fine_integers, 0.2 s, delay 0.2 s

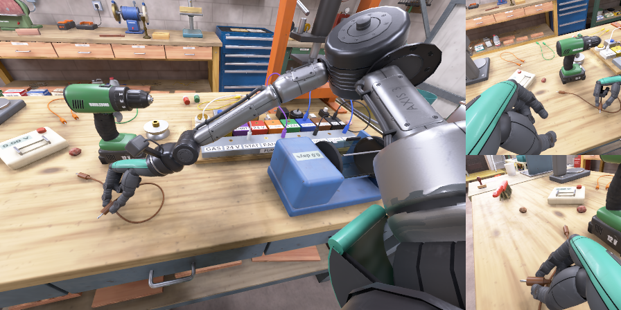R 457 45 39, -26 65 -72, 91 41 4, 3, tips 15 32 125, 17 55 126, 7 44 67, -10 40 59, -21 39 54. L 428 297 283, -15 -45 -88, -95 31 0, 11, tips 15 -28 124, 15 -65 125, 6 -43 74, -10 -40 66, -21 -39 60. Base. Head -32 36. Camera 128 -46 407, 62 -43 -66, -52 -85 6
45745,4462,3918,-13085,-20742,-5845,287,1525,3158,12452,1717,5488,12619,658,4402,6727,-997,3970,5941,-2106,3920,5371,42764,29741,28285,16020,-21952,3968,1088,1516,-2843,12443,1549,-6527,12509,615,-4335,7372,-972,-4030,6567,-2103,-3893,5952,0,0,0,-5513,6203

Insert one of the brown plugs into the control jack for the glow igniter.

45707,4556,4590,-13074,-20732,-5845,0,1627,4498,12074,1845,4143,12135,659,4404,6376,-968,4090,5724,-2086,3993,5189,42796,29741,28250,16022,-21950,3963,1073,1537,-2876,12425,1478,-6476,12517,576,-4374,7325,-974,-4033,6511,-2078,-3887,5957,-8,-5,2,-5521,6202
